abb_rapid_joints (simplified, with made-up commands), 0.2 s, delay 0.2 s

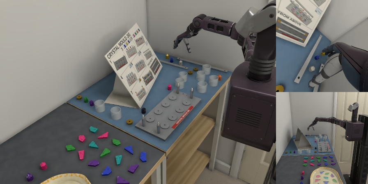R joints 92 78 -88 69 87 -57 2, 512 -534 117, -1 0 -100, 98 -19 -1, 81, tips 13 -10 103, 18 89 104, 3 90 105, -11 90 102, -24 88 86. Torso joints 618. Base. Camera -2 722 759, 46 -69 -57, -85 -52 -6
MoveAbsJ [91.8,78.0,-88.5,69.4,87.4,-56.6,2.4], v10, fine, tool0;
g_MoveTo 80.6;
Set_thumb [12.6,-10.4,103.3];
Set_index [17.7,89.0,104.3];
Set_middle [3.3,89.6,105.3];
Set_ring [-10.5,89.9,102.2];
Set_little [-23.7,87.9,85.7];
Set_torso [618.1];
Set_base [0.0,0.0,0.0];

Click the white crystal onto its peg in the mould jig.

g_MoveTo 63.9;
Set_index [13.1,89.0,104.2];
Set_middle [4.8,40.1,74.6];
Set_ring [-9.0,38.2,78.4];
Set_little [-19.1,43.8,81.6];
Set_base [-0.1,-0.2,0.0];
